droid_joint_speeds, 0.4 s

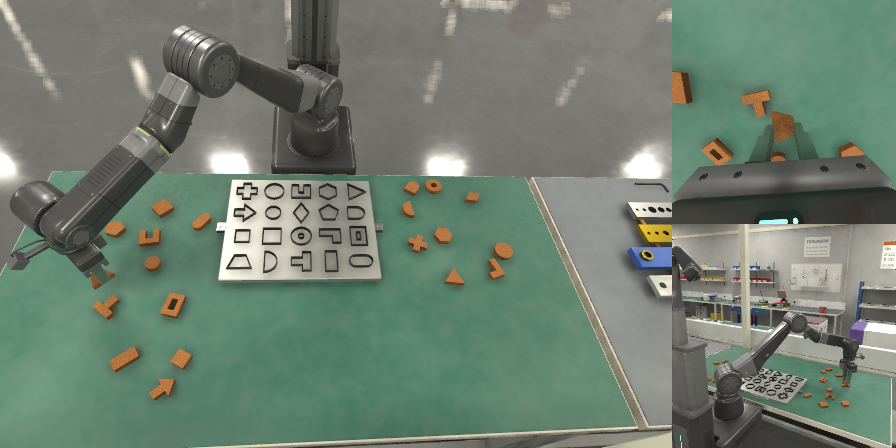R joints 38 61 44 0 75 6, 558 -478 68, 0 0 -100, -70 -72 0, 29. Torso joints 422. Base. Camera 1004 -47 853, -59 9 -80, 6 100 7

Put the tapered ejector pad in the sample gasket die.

[-0.26, -0.41, 0.80, -0.01, -0.39, 0.91, 0.82, 0.000, 0.000, 0.000, 0.000]
